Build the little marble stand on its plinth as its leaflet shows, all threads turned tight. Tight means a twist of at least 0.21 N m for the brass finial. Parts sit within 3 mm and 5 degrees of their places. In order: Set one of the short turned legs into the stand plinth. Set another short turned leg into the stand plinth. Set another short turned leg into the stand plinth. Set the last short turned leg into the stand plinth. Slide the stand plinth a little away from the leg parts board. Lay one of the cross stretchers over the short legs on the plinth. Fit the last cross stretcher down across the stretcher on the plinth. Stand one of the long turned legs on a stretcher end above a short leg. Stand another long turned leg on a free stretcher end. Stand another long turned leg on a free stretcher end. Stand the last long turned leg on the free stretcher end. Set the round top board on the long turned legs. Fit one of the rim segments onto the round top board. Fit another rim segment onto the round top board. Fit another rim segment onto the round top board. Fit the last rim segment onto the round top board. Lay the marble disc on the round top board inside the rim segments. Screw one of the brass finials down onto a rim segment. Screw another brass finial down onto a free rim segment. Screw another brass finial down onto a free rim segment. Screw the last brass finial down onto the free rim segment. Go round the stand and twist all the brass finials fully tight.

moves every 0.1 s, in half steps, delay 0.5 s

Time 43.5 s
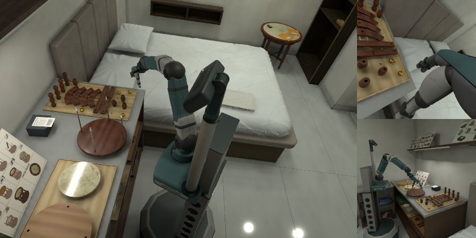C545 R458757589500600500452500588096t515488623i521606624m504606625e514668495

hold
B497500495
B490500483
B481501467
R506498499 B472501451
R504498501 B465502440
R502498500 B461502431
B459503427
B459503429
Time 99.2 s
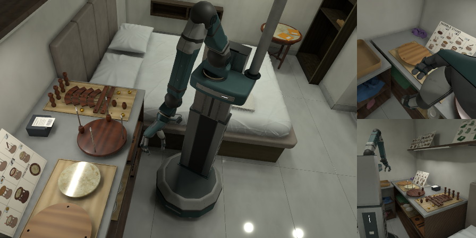C545 R494726427518590460404507472050t516515624i524580626m506579625e531595482

R417520588500526502500
R422522593498526502500
R428520597498526502500
R431518600500526502500
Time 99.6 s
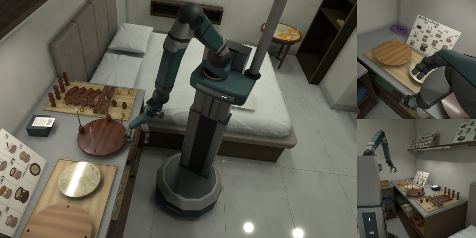C545 R474730442510590457401506491050t516515624i524580626m506579625e520599487

R437518603500526502500
R442518605500526502500
R448518608500526502500
R453518611500526502500
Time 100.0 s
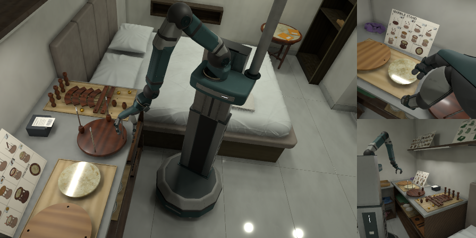C545 R458734459500589455401505510050t516515624i524580626m506579625e510603495

R457516613500526502500
R461516614500524502500
R469520615500524502500
R477524616500524502500
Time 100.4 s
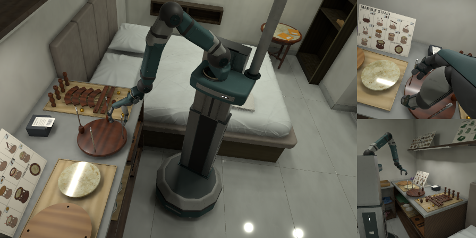C545 R446738480492589456404505528050t516515624i524580626m506579625e503607505

R483528615500524502500
R490530616500524502500
R494532616500524502500
R499534615502524502500
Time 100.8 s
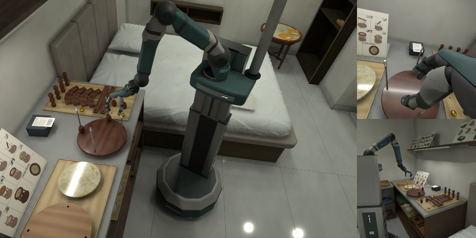C545 R437742505482589458412504546050t516515624i524580626m506579625e498611517

R505536614502524502500
R509538614502524502500
R513540613500524502500
R517542613500524502500
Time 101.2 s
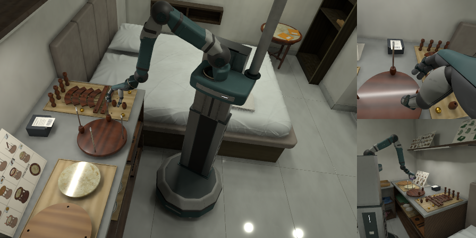C545 R434749528474589462421503561050t516515624i524580626m506579625e494616529

R521542612502524502500
R523542610502522502500
R525544608502522502500
R524544606502522500500
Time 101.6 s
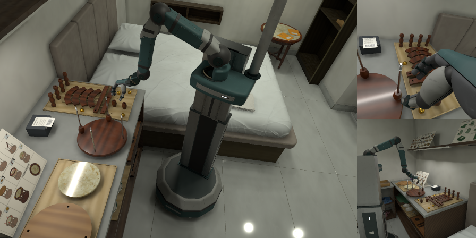C545 R435756548468589467431502572050t516515624i524580626m506579625e492624543

R523538594500520500500
R521530578500516500500
R515522554502510502500
R509514535502506502500
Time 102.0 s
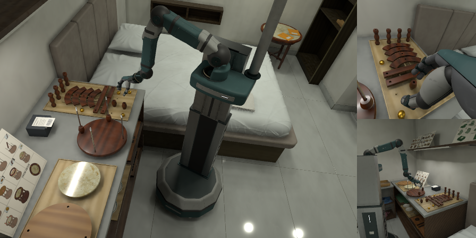C545 R439765570462588473443501582050t516515624i524580626m506579625e493633556

R505506520
hold
hold
hold
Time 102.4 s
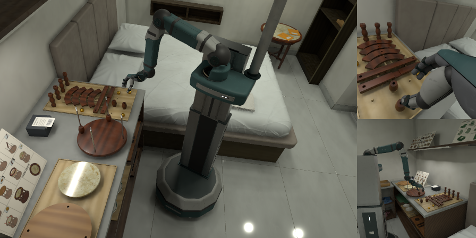C545 R443771586459588478453500588050t516515624i524580626m506579625e495640566

R502506498
R500516498
R499530496
R499544494
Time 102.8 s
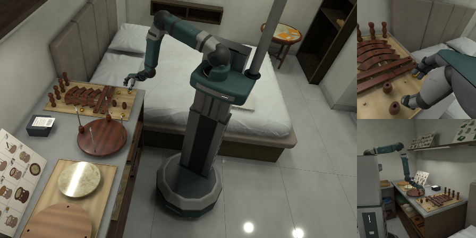C545 R443772589458588479454500589050t516515624i524580626m506579625e496641567

R501562490500498500500
R500570488
R501566490500498500500
R499554492500498500500
R499538494
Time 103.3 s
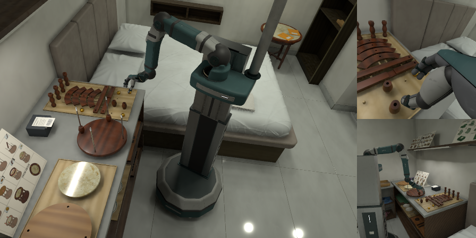C545 R443778588458588478454500589050t516515624i524580626m506579625e495647567

R499522496
R500510500
hold
hold
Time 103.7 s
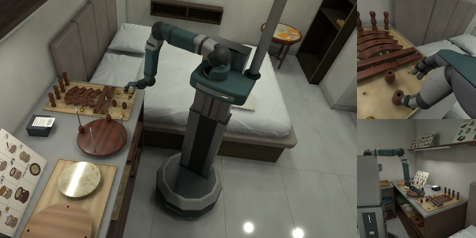C545 R443790586459588478453500588050t516515624i524580626m506579625e493660566

hold
R498506498
R495514497500498500500
R491528493
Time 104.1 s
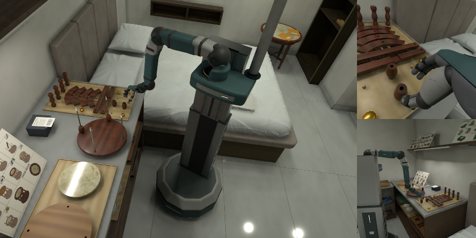C545 R443795585459588478453500588050t516515624i524580626m506579625e493663566

R485538492500496500500
R485546490
R485544490500496500500
R489532491
R493520495
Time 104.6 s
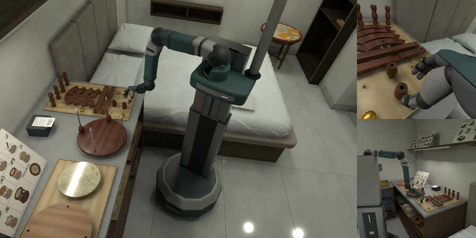C545 R442797585459588477452500588050t516515624i524580626m506579625e493666566

R498510498
hold
hold
Rt500505500i500494500m500495500
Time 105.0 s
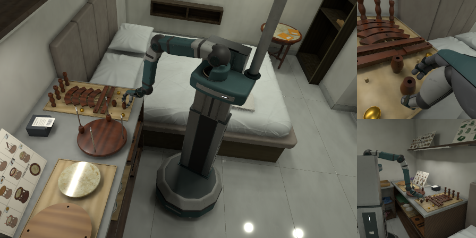C545 R439806583460588476450500586050t516515624i524580626m506579625e493675563

hold
Ri500494500m500495500
Rt499504500i500493500m500495500
Rt499504500i500493500m500495500
Rt500504500i500493500m500495500
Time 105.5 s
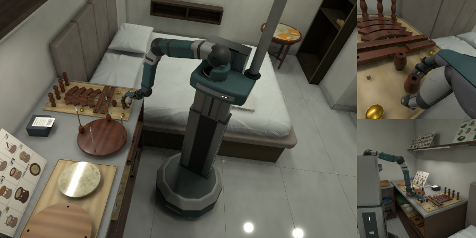C545 R438808582460588476450500586050t516515624i524580626m506579625e493677563

Rt500504500i500493500m500495500
Rt500502500i500498500m500495500
Rt500500499m500494500
Rt500505499i499495499m500499499
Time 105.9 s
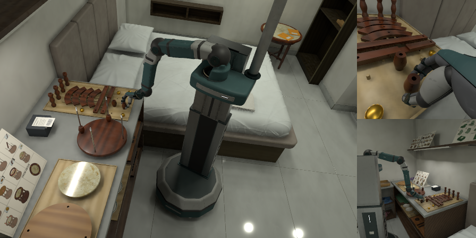C545 R438808582460588476450500586037t515520625i524571626m506572626e493677563

Rt501511498i499493498m500498498
Rt501513498m500498498
Rm500497499
Ri499494498
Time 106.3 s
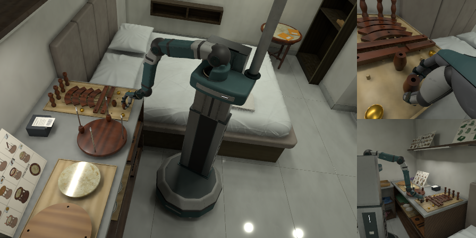C545 R438807582459588476450500586031t515521625i524567626m506567626e493677563

Ri499493498m500496499
hold
hold
R498490500t501512498
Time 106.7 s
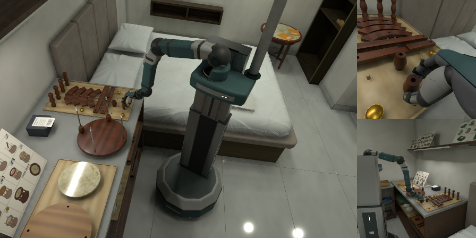C545 R438807582460588476450500586029t515522624i524565626m506567625e493677563

R500476500
R500454498i499492498
R501438492500498500500t502513497
R502422473500494500500i498492498m500495498
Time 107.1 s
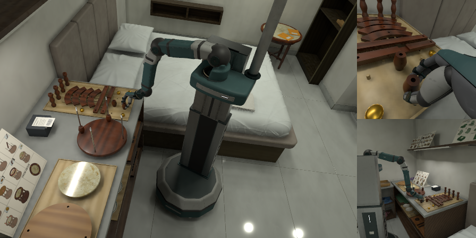C545 R438807582460588476450500586028t515523624i524565626m506567625e493677563

R505416451500492500500t502514497
R506420428500488500500i498491498
R509430414500484500500
R507434406500482500500
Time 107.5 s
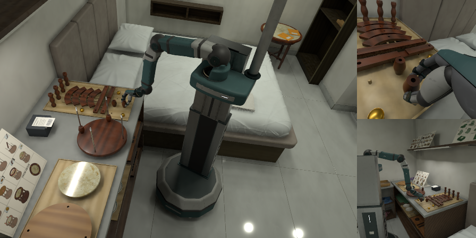C545 R438799582459588476449500586028t515523625i525565626m507567625e492668563

R507436404500482500500
R509436404498482498500
R509434404498480498500
R507436402500480500500
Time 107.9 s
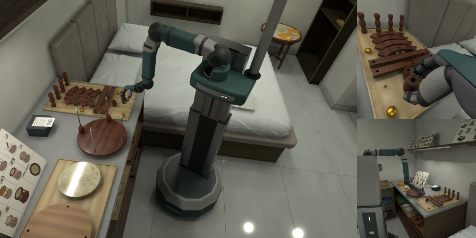C545 R440783569461588473442499582028t515523624i524565626m507567625e489650557

R507436402500480500500
R509436402498480500500
R509436402498480500500
R509436404500478500500
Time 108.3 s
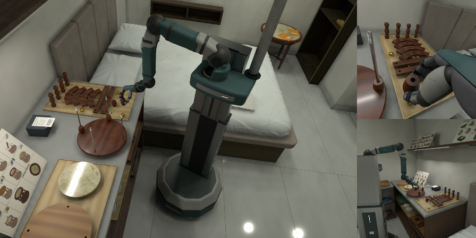C545 R443769550466588468432500574028t515523624i524565626m507567625e488636546

R509436404500478500500
R507438406500478500500
R508444412500480498500
R506468427498484498500
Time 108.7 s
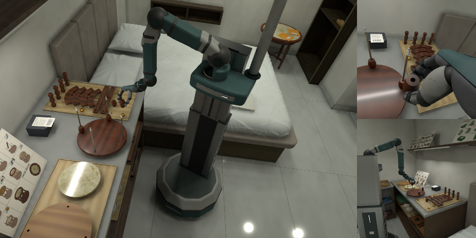C545 R445755531470588464422500563028t515523624i524565626m507566625e491623534

R504494443498488500500
R501514466
R500520486500496500500
R501514496
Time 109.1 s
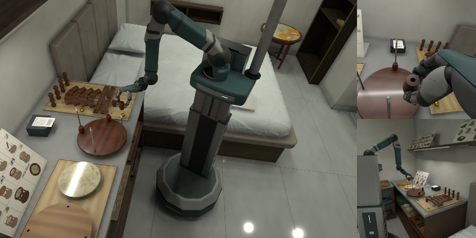C545 R447743513476589460414500550028t515523624i524565626m507566625e498611522

R502506498
hold
hold
hold
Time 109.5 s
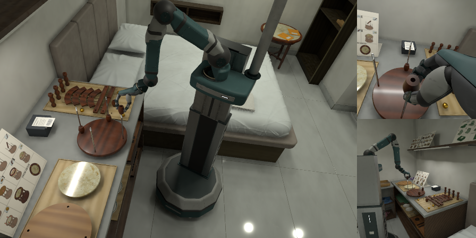C545 R448744505479588458411500545028t515523624i524565626m507566625e497612518

R498500502
R497502505
R498504502
R498504500
R500506500
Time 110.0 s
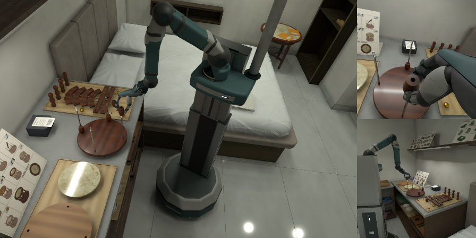C545 R448745505479588458411500545028t515523624i524565626m507566625e497612518

R500508500
R500508502
R500508500
R500510500
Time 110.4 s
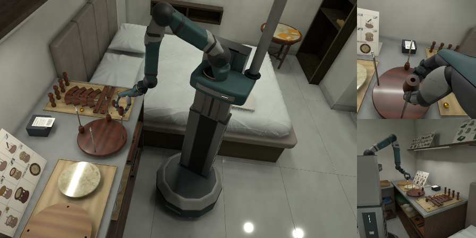C545 R447745505479588458411500545028t515523624i524565626m507566625e496613518

R500510500
R500508500
R500508500
hold
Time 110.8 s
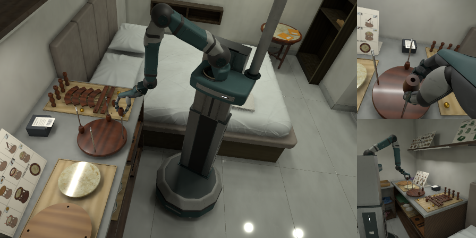C545 R447747505479588458411500545028t515523624i524565626m507566625e495614518

hold
hold
R500510502
R500522502
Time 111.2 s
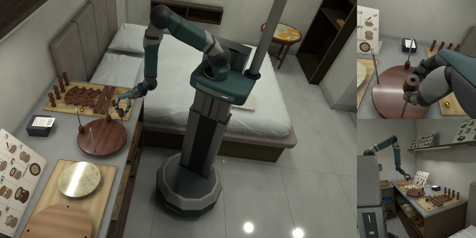C545 R447749505479588458411500545028t515523624i524565626m507566625e494616518

R500542500
R500560500
R500582500500502500500
R500598502
R500608502
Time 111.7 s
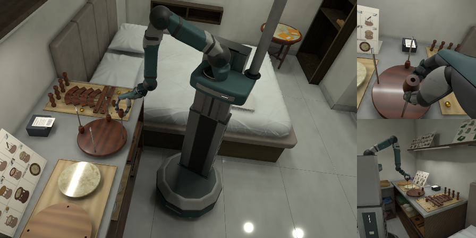C545 R447751505479588458411500545028t515523624i524565626m507566625e493619518

R500608502m499496499
R500602502
R500594502
R500578502
